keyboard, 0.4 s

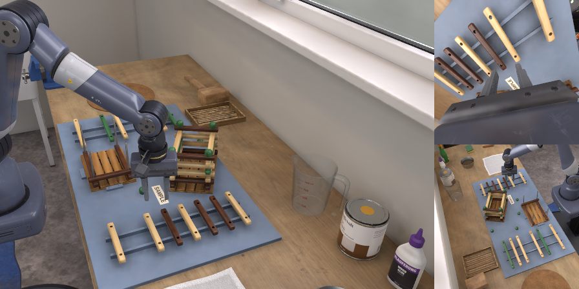R -141 688 852, 0 100 0, -99 0 -12, 40. Base. Camera 794, 1 53 85, 100 -2 0

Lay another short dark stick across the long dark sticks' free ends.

> d30 f2 s31 q13
